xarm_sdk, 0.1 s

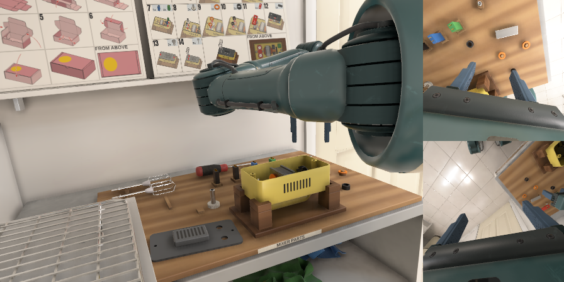R 416 -27 1236, 0 0 -100, 0 100 0, 110. L 494 231 1013, -2 0 -100, -15 -99 0, 69. Base. Camera -270 352 1213, 95 18 -25, 16 -98 -9
right.set_servo_cartesian([415.6, -26.8, 1236.3, 180.0, 0.1, -180.0])
right.set_gripper_position(850)
left.set_servo_cartesian([494.2, 231.2, 1013.0, 179.8, 1.1, -8.3])
left.set_gripper_position(532)
base.move(0.0, 0.0, 0.0)

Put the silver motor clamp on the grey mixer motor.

right.set_servo_cartesian([415.6, -26.8, 1236.2, 180.0, 0.0, -180.0])
left.set_servo_cartesian([537.7, 210.0, 982.0, 179.7, 0.4, 6.7])
base.move(0.1, 0.0, 0.0)
